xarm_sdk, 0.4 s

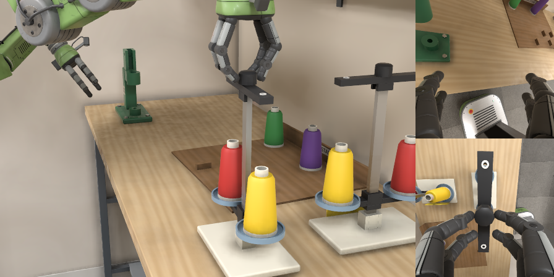R 370 -657 337, 0 0 -100, -98 19 0, 31, tips 18 -23 147, 18 23 147, -18 20 147, -18 -20 147. L 345 199 147, 45 -47 -76, -32 -88 35, 126, tips 18 74 147, 18 -74 147, -18 -74 147, -18 74 147. Base. Camera -117 -1440 516, 45 84 -31, 88 -47 -1
right.set_servo_cartesian([370.5, -657.2, 336.7, 179.9, 0.2, -101.2])
right.set_gripper_position(206)
right.move_thumb(18.0, -23.5, 147.0)
right.move_index(18.4, 23.1, 147.1)
right.move_middle(-18.4, 20.2, 146.8)
right.move_ring(-18.4, -20.1, 146.8)
left.set_servo_cartesian([345.5, 198.6, 146.9, 154.9, -33.4, -5.8])
left.set_gripper_position(850)
left.move_thumb(18.4, 74.0, 146.6)
left.move_index(18.4, -74.1, 146.5)
left.move_middle(-18.4, -74.1, 146.5)
left.move_ring(-18.4, 74.1, 146.5)
base.move(0.0, 0.0, 0.0)

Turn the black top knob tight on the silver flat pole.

right.set_servo_cartesian([370.6, -657.2, 336.4, 179.9, 0.2, -101.3])
right.set_gripper_position(81)
right.move_thumb(18.0, -7.2, 141.7)
right.move_index(18.4, 1.9, 139.0)
right.move_middle(-18.4, 2.0, 139.4)
right.move_ring(-18.4, -2.0, 139.4)
left.set_servo_cartesian([345.7, 198.5, 146.8, 154.8, -33.5, -5.8])
base.move(-0.1, -0.1, 0.0)
